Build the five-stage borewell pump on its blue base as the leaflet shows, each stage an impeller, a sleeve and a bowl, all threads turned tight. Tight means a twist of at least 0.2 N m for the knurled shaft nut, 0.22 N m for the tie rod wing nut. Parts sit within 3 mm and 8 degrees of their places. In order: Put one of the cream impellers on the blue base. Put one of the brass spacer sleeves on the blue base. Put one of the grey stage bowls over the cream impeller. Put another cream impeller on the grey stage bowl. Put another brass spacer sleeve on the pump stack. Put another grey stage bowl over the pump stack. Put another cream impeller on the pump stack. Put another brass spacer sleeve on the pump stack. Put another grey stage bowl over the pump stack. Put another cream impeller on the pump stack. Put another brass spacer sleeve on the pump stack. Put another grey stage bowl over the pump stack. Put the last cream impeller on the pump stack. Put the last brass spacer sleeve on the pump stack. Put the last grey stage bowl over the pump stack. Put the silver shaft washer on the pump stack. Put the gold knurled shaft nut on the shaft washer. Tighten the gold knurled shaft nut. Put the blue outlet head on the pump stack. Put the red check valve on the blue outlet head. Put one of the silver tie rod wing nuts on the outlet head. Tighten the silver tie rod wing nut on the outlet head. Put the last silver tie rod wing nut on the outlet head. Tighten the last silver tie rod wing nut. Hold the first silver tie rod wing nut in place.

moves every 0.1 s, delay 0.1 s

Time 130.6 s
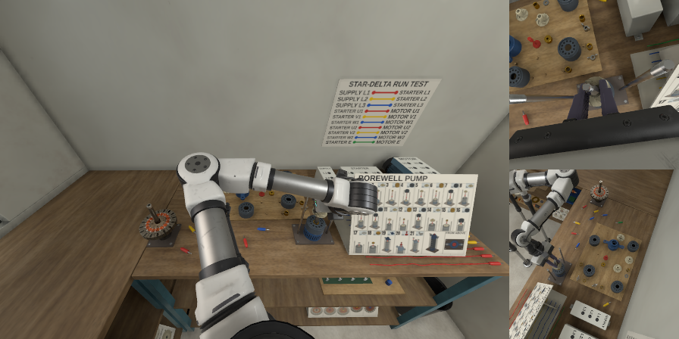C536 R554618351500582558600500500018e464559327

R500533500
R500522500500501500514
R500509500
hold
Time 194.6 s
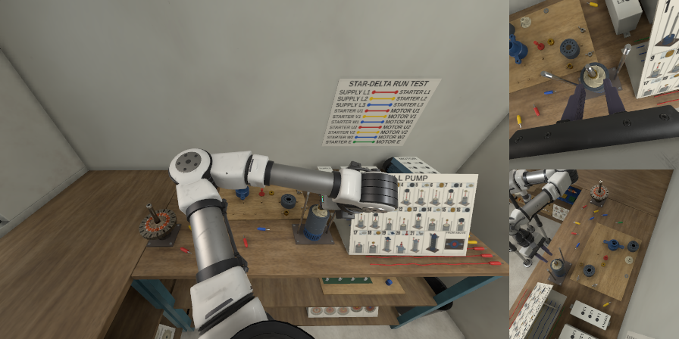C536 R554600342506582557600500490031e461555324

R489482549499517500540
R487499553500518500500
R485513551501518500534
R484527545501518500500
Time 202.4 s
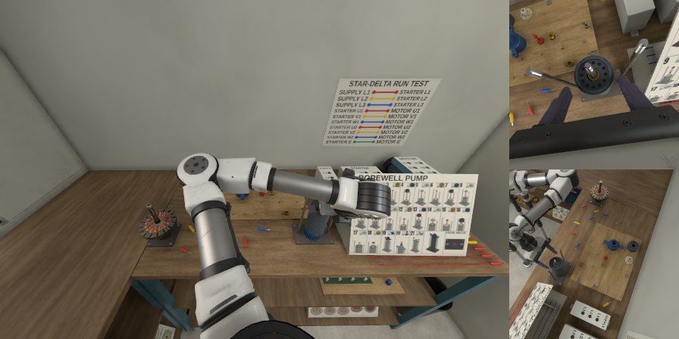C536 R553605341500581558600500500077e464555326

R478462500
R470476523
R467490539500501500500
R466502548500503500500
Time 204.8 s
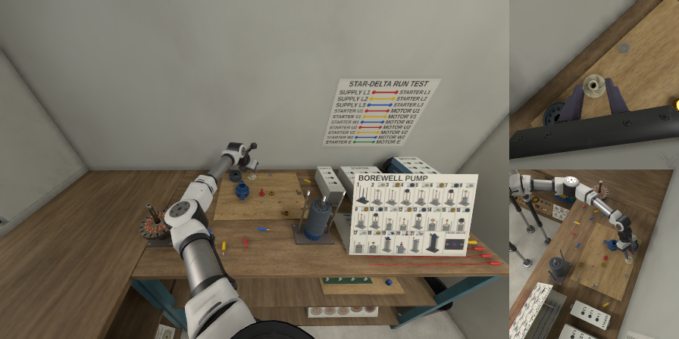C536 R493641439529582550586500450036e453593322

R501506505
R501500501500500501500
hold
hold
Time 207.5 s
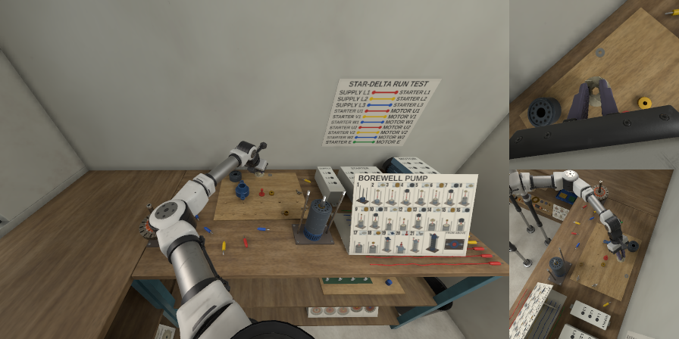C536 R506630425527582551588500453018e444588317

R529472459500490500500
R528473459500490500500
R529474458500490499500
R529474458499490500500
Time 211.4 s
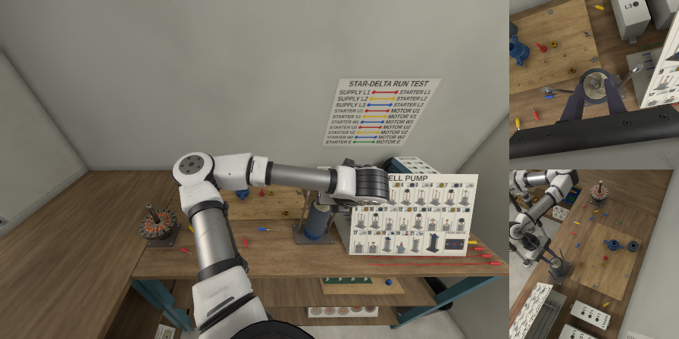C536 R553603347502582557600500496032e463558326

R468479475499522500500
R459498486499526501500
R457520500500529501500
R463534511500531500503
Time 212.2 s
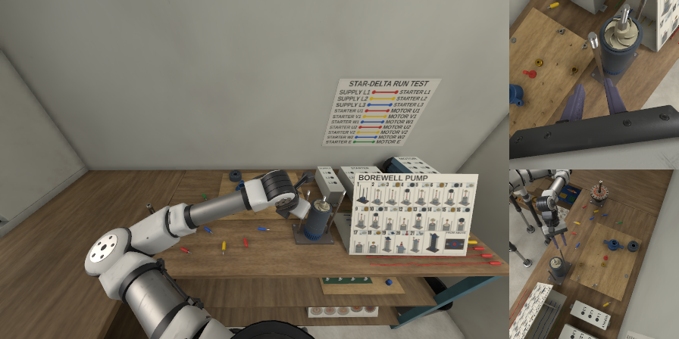C536 R530616348543582538567500425032e424592294

R499548533500532500500
R503546535500530500500
R508543538501527501500
R511539539501522501500
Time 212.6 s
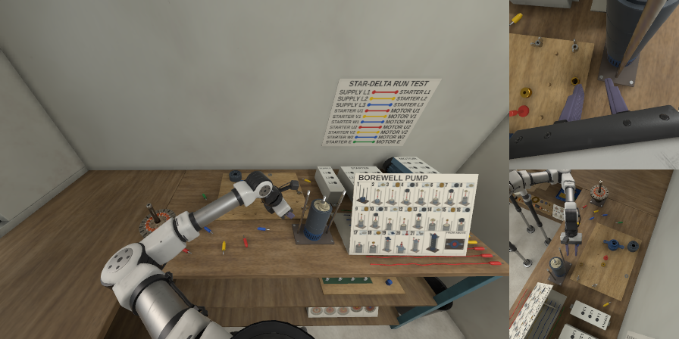C536 R531633360554582520535499406035e426601295

R510530535501514500500
R508521528500507500500
R505510517
hold
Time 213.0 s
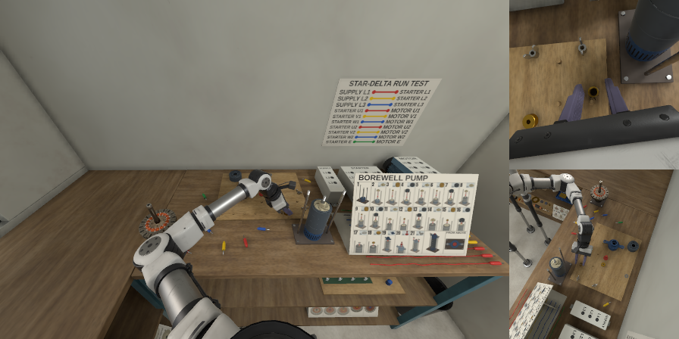C536 R535644374557582509517499402035e436606305

R500500501
hold
hold
R498505499
R497511499
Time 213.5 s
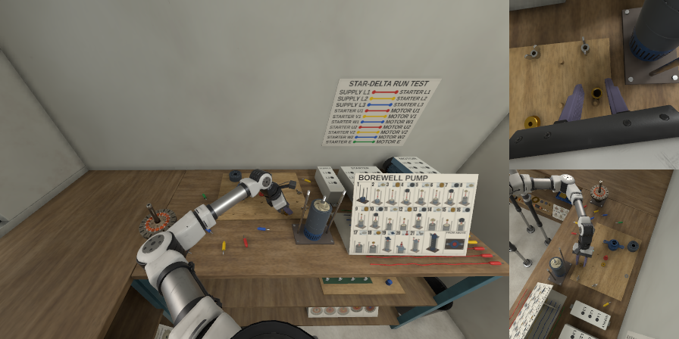C536 R535644374556582510518500402035e436606305

R497514499
R499512500
R500507500
R500503500
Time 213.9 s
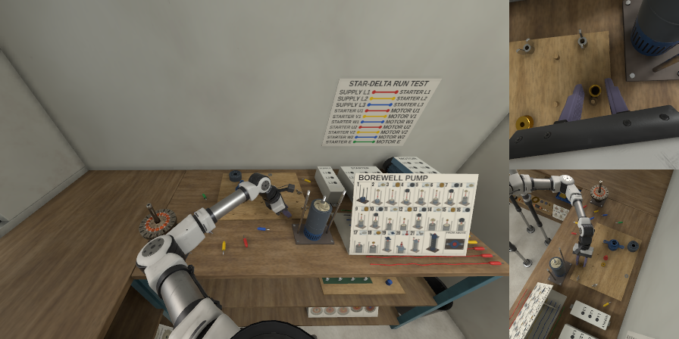C536 R534649374557582510518500402035e436608304

hold
R500500500500500500473
hold
hold
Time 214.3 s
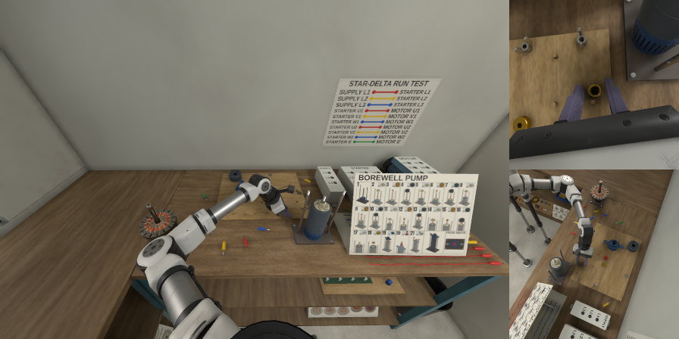C536 R534650374557582510518500402035e436608304

hold
hold
hold
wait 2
R500487500e500497501
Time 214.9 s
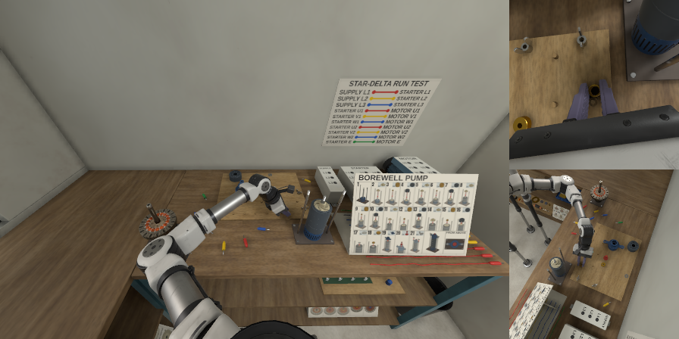C536 R534650374557582510518500402018e436608304

R500472499
R500455496501499500500
R501446494500495500500
R501441492500485500500
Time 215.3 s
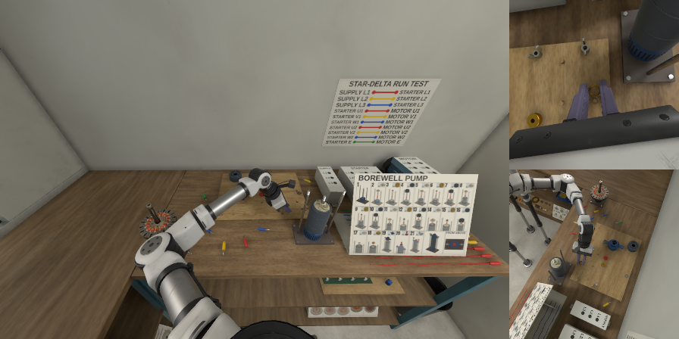C536 R534640373556582511518500402018e436605305

R502441491500476500500
R503441489501468500500
R505442487500464499500e497456503
R507444484500462499500e503453507
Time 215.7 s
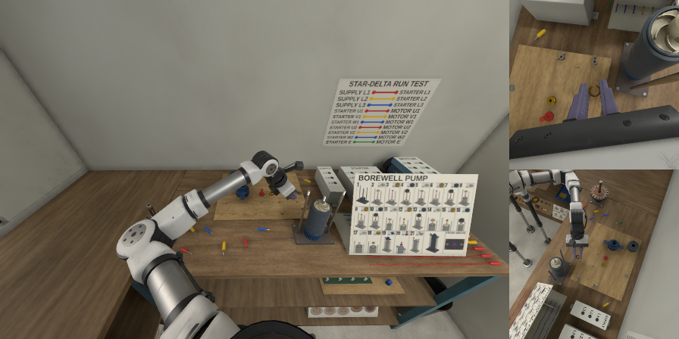C536 R535613369548582530552501415018e431585305

R510445482500462499500
R514447479501462499500
R518452475500462499500
R525461471500462499500
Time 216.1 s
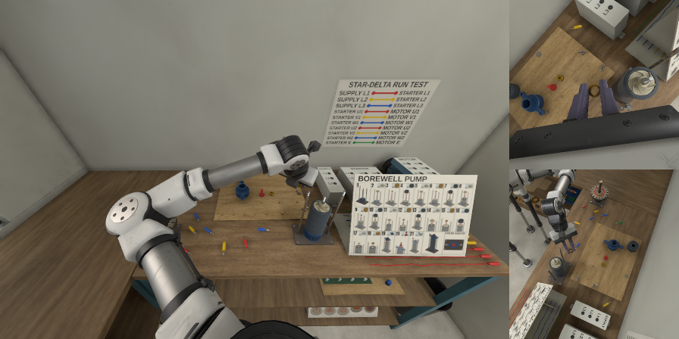C536 R538595363531582549584500446018e436569309

R530472469500464500500
R533495475500472500500
R530517485500481500500
R520531497500490499500
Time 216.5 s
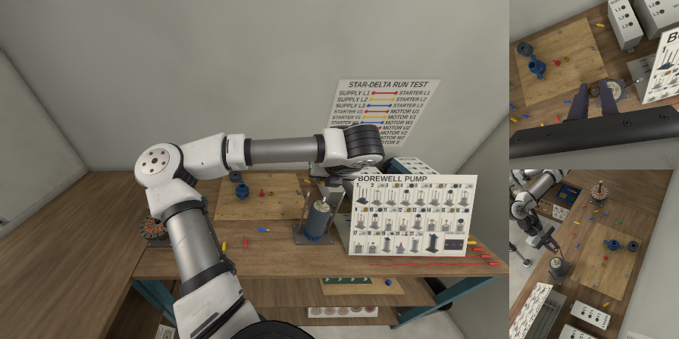C536 R549584351505582558600501491018e456547318

R510531504500496499500
R503520504
hold
hold
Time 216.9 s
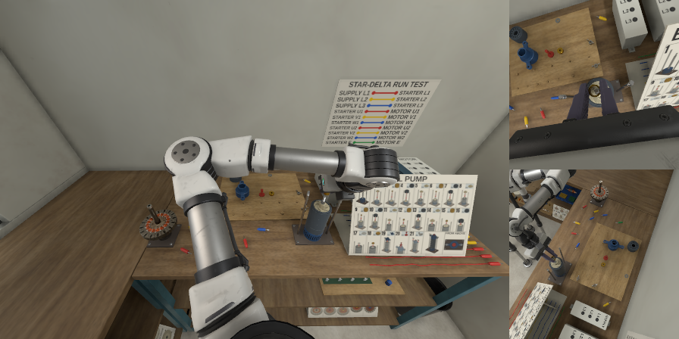C536 R554595351500582558600500500018e464548323

hold
R500506501499500500500
R500512501
R500519501
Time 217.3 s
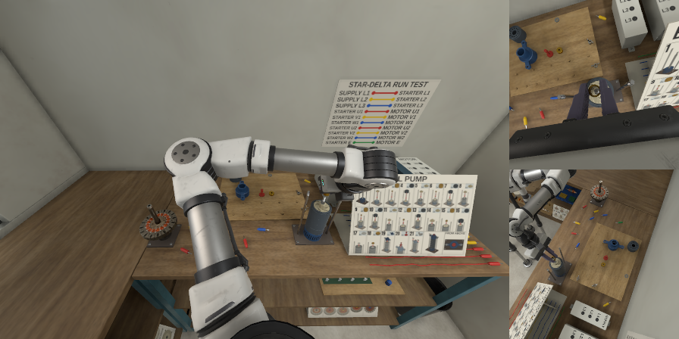C536 R554596351500582557600500500018e464548323

R500522500
R500521500
R500516500500500500512
R500508500
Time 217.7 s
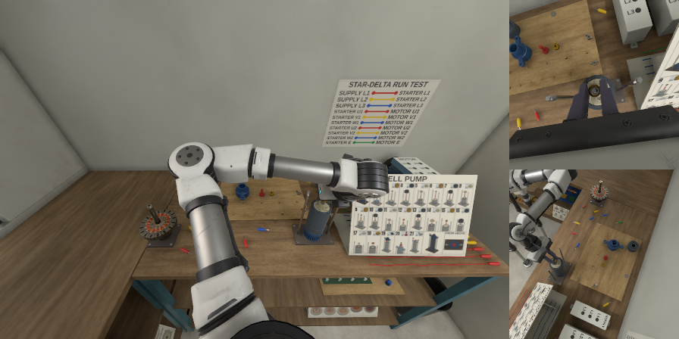C536 R554604351500582557600500500018e464552324

R500503500
hold
hold
hold
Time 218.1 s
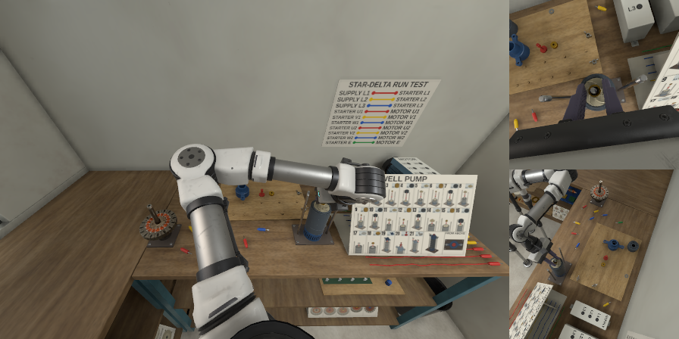C536 R554606351500582557600500500031e464553325

hold
hold
R500489492
R499477485
R495463481
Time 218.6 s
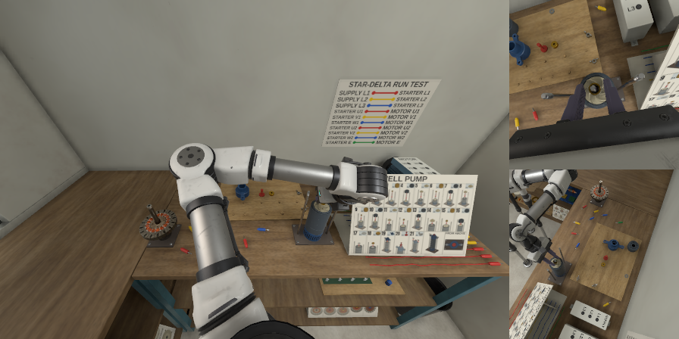C536 R554603349500582557600500500030e464552324

R488458485
R478464501
R469477520
R463493536
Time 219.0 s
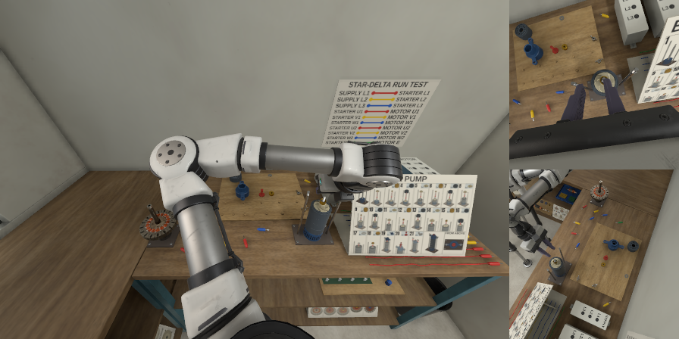C536 R548589347500582557600500500030e459546320

R461504543
R461512545
R462517545500500501519
R464519544
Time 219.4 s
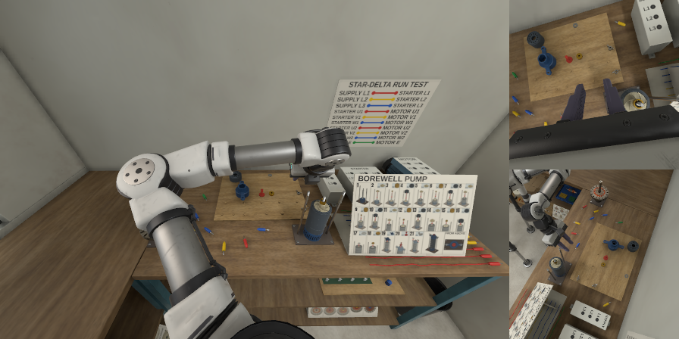C536 R533590364500582557600500500030e446552313

R464521543500500500540
R464522543
R464523543501500500540
R465524542501500500534
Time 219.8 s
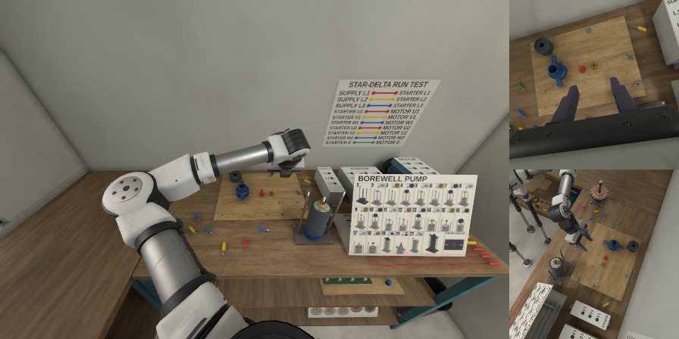C536 R519599381500583556600500500059e438560310

R465525541
R464525541
R464526540
R465527540
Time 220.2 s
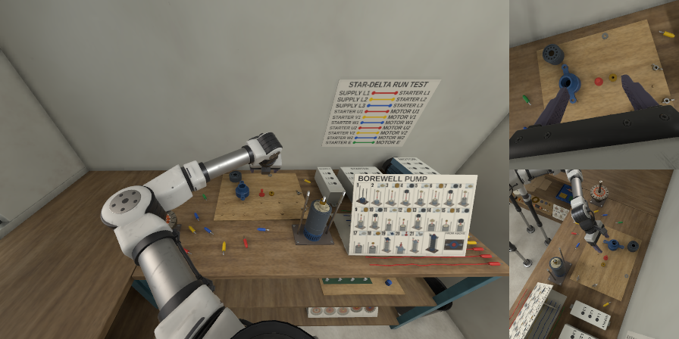C536 R505609398500582557600500500085e434568308

R465527540
R465527540
R464528539
R465528538
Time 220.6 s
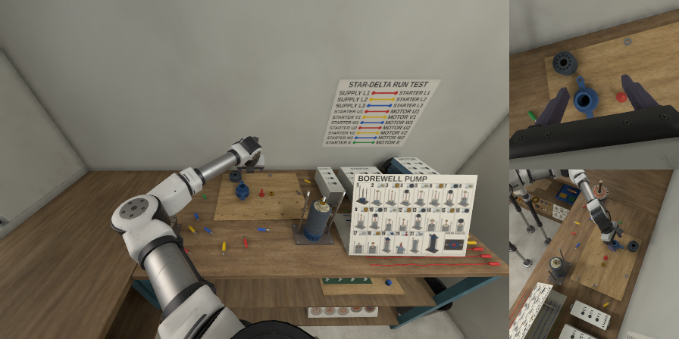C536 R490620414500582557600500500085e434575309

R465529538
R466530538
R467530536
R473527530
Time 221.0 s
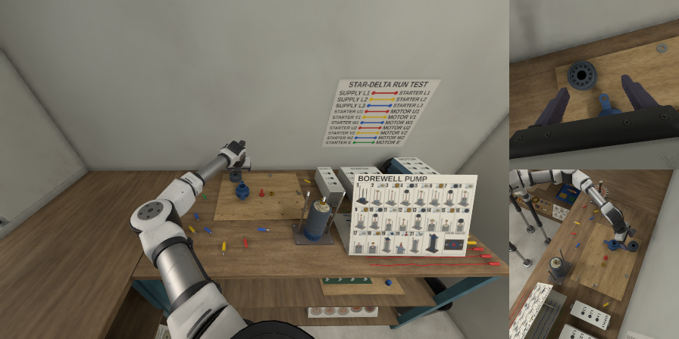C536 R475634431500582557600500500085e440584314

R481521523
R492512513
hold
R501499501
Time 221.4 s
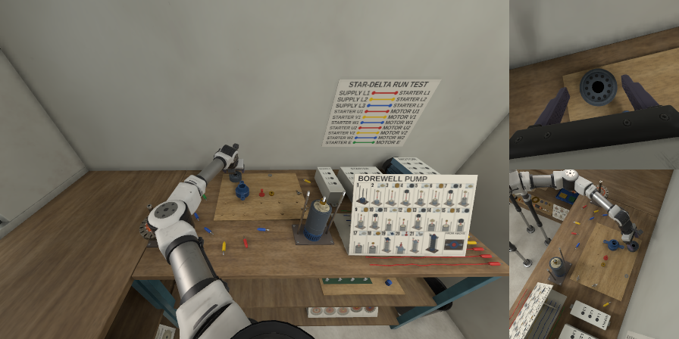C536 R469640437500582557600500500085e444588317

hold
hold
R502506501
R504512502
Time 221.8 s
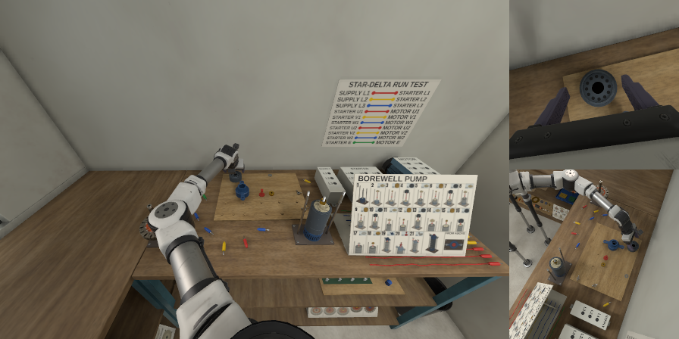C536 R469640437500582557600500500085e444588317

R503520501
R501523501
R500520500
R501514500
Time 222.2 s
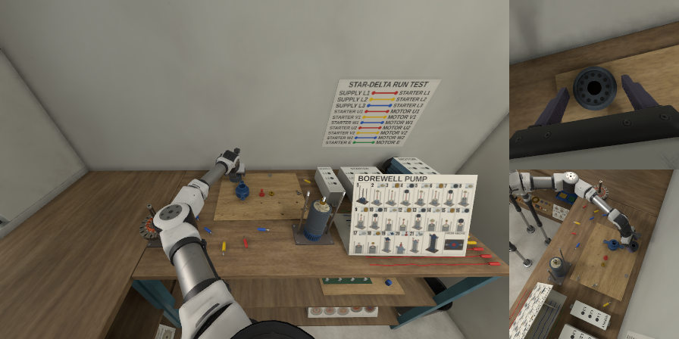C536 R470649438500582557600500500085e445592317

R500507500
hold
hold
R500499500501500500470
hold
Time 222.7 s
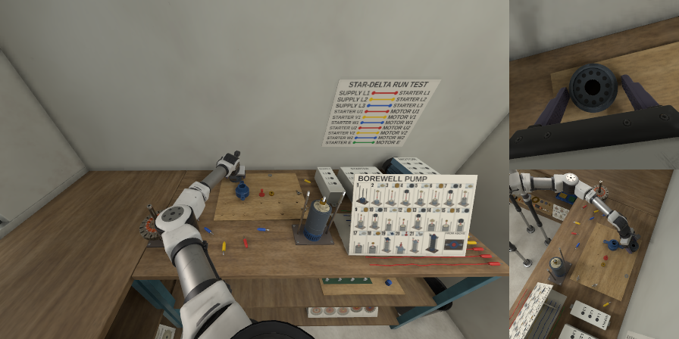C536 R470651438500582557600500500085e445593317

hold
hold
hold
hold
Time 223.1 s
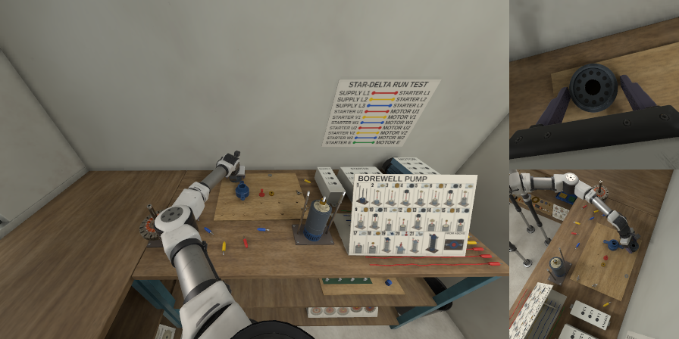C536 R470650438500582558600500500075e445593317

hold
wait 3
R501488498
R504474495
R510460486
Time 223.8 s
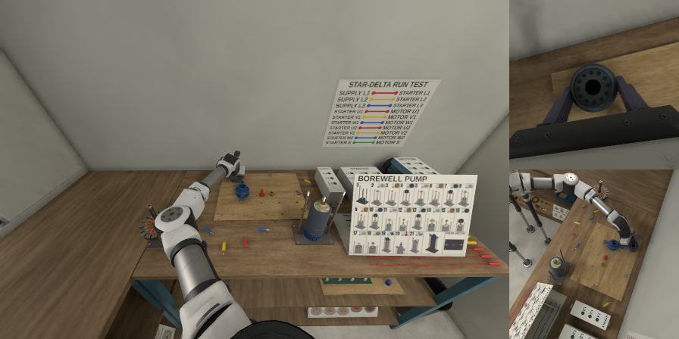C536 R471649438500582558600500500069e445592317

R518456477
R524456469
R528459465499500500500
R530463462
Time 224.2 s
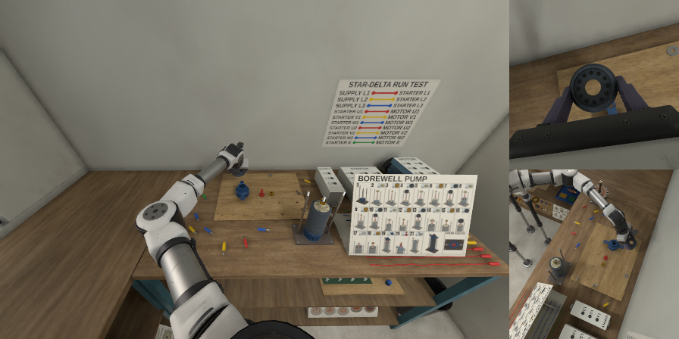C536 R478631428500581558600500500069e437581311

R532466461
R533467461
R534468461
R535469460
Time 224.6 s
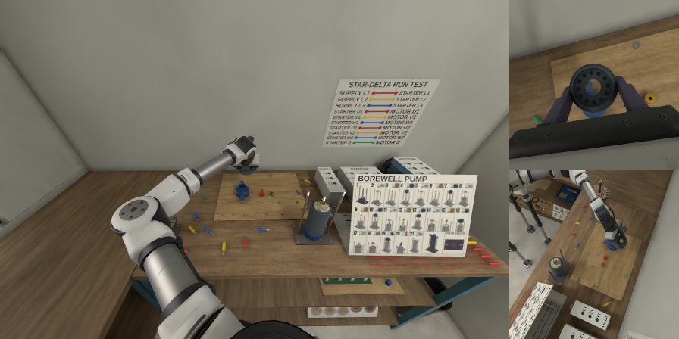C536 R491616412500582558600500500069e433573307

R535470459
R535471459
R536472460
R538472460
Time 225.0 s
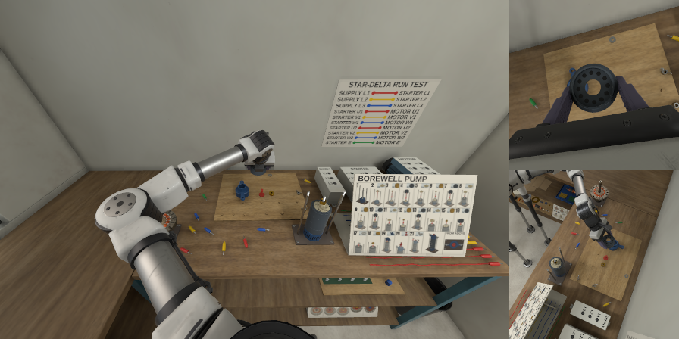C536 R502606398500582558600500500069e433567306

R538472460
R539473460
R539473461
R540474461
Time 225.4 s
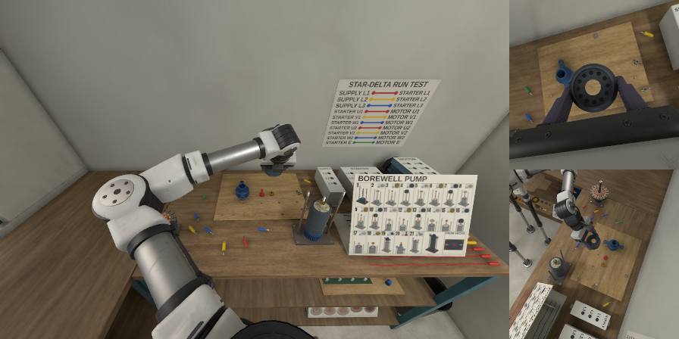C536 R517595382500582558600500500069e436559308

R541475461
R542477461
R543480462
R545486463
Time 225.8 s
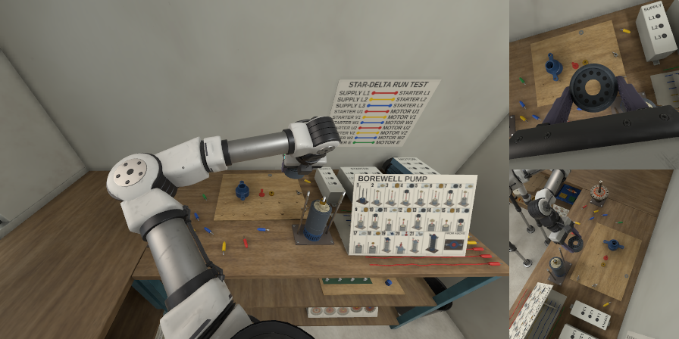C536 R533585366500582558600500500069e445549312

R545495465e539485516
R539514473e534495517
R529531483e526505516
R517538492
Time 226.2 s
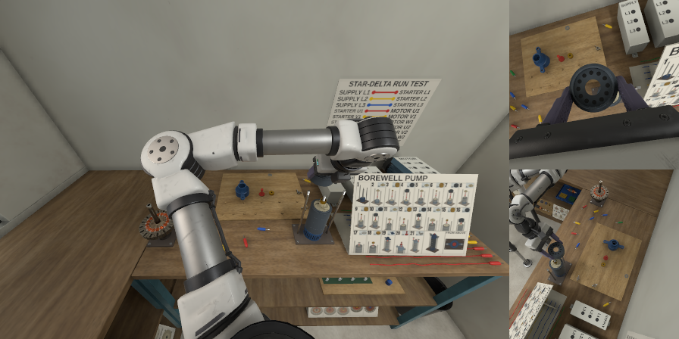C536 R550582352499582557600501500069e460542318

R507534497
R502521499
hold
hold
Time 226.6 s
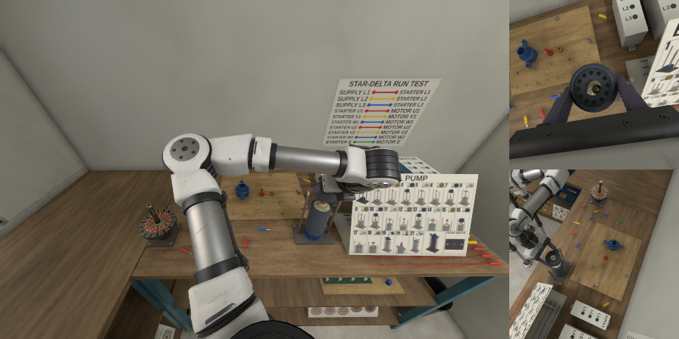C536 R554595350500582557600500500069e464546322

hold
R499506501
R499514501
R499526501
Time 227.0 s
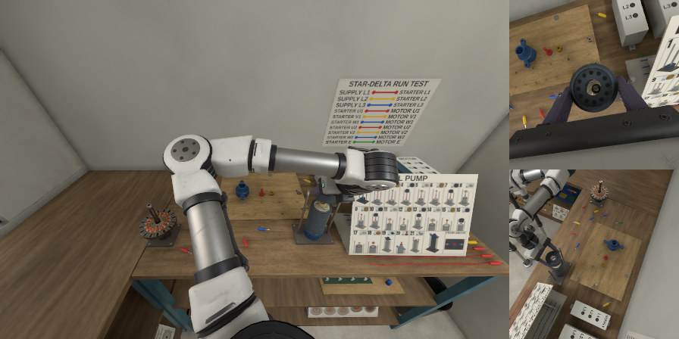C536 R554598350500582557600500500069e464547322

R500532500
R500529500
R500518500501500500510
R500508500500500500508
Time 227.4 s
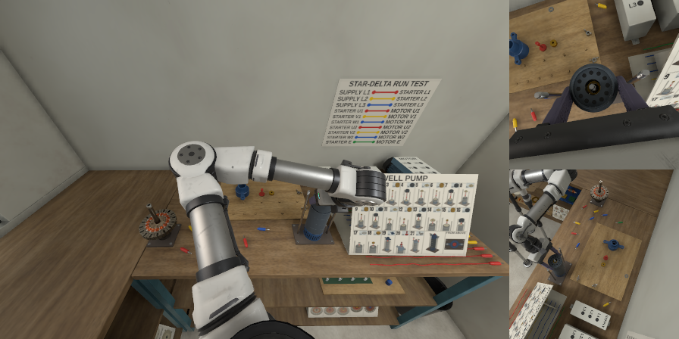C536 R554608350500582557600500500069e464551324

hold
R500502500
hold
hold
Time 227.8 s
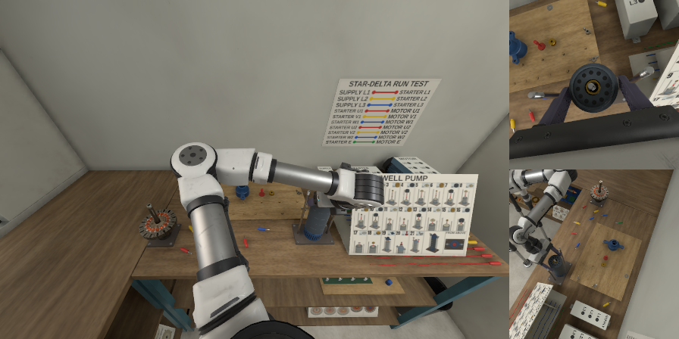C536 R554609350500582557600500500077e464552324

hold
hold
R500490491
R500480481
R498466473
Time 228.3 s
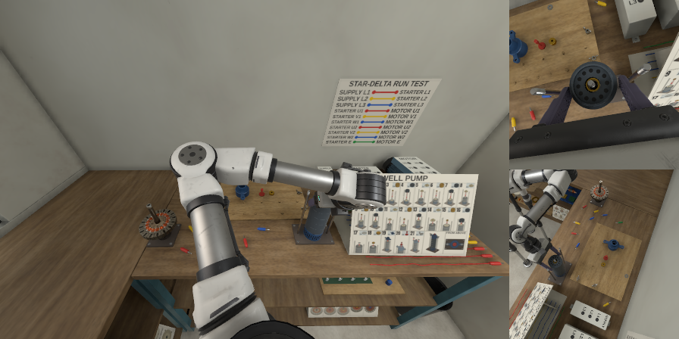C536 R554607348500582557600500500077e464551324

R494459474
R488459490500500500500
R483466511
R479480534
